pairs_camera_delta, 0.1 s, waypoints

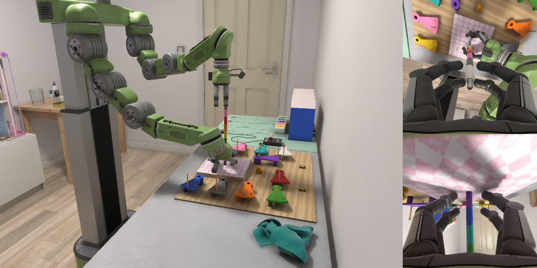R 99 104 1206, 27 34 90, -94 -9 32, 44, tips 18 -30 147, 18 30 147, -18 29 147, -18 -29 147. L 77 -107 1132, 1 95 31, -6 31 -95, 21, tips 18 18 130, 18 -19 130, -18 -15 130, -18 15 130. Base. Camera 1310, -1 -95 -31

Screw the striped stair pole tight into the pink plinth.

R: position x=-2 y=+9 z=+5 rotation rx=-0.3 ry=+0.3 rz=+0.2 grip=+2 thumb thumb_x=+0 thumb_y=+0 thumb_z=+0 index index_x=+0 index_y=+1 index_z=+2 middle middle_x=+0 middle_y=+0 middle_z=+0 ring ring_x=+0 ring_y=+0 ring_z=+0 | L: position x=+2 y=+1 z=-4 rotation rx=-0.1 ry=-11.7 rz=-3.8 grip=-2 thumb thumb_x=+0 thumb_y=+0 thumb_z=+0 index index_x=+0 index_y=+0 index_z=+0 middle middle_x=+0 middle_y=-2 middle_z=+0 ring ring_x=+0 ring_y=+3 ring_z=+1 | base forward=+0 left=+0 turn_left=+0.1
